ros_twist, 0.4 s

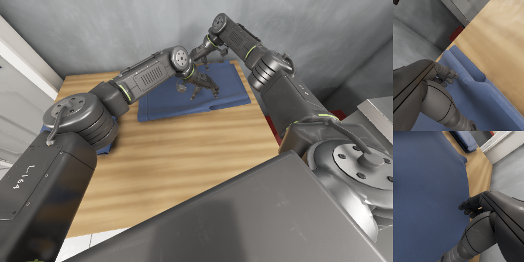R 663 -282 44, 10 -1 -99, 27 96 2, 81, tips 13 -11 103, 18 89 104, 3 89 105, -10 90 102, -24 88 86. L 493 -236 44, 6 -4 -100, 26 97 -2, 81, tips 13 11 103, 18 -89 104, 3 -89 105, -10 -90 102, -24 -88 86. Base. Camera 117 -30 482, 47 -21 -86, -41 -91 0

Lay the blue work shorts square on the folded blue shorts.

right_twist: {linear: {x: 0.001, y: 0.000, z: -0.034}, angular: {x: 0.00, y: 0.00, z: 0.00}}
right_gripper: {position: 0.081}
right_thumb: {thumb_x: 0.000, thumb_y: 0.000, thumb_z: 0.000}
right_index: {index_x: 0.000, index_y: 0.000, index_z: 0.000}
right_middle: {middle_x: 0.000, middle_y: 0.000, middle_z: 0.000}
right_ring: {ring_x: 0.000, ring_y: 0.000, ring_z: 0.000}
right_little: {little_x: 0.000, little_y: 0.000, little_z: 0.000}
left_twist: {linear: {x: 0.002, y: 0.001, z: -0.036}, angular: {x: 0.00, y: 0.00, z: 0.00}}
left_gripper: {position: 0.081}
left_thumb: {thumb_x: 0.000, thumb_y: 0.000, thumb_z: 0.000}
left_index: {index_x: 0.000, index_y: 0.000, index_z: 0.000}
left_middle: {middle_x: 0.000, middle_y: 0.000, middle_z: 0.000}
left_ring: {ring_x: 0.000, ring_y: 0.000, ring_z: 0.000}
left_little: {little_x: 0.000, little_y: 0.000, little_z: 0.000}
cmd_vel: {linear: {x: 0.000, y: 0.000}, angular: {z: 0.000}}
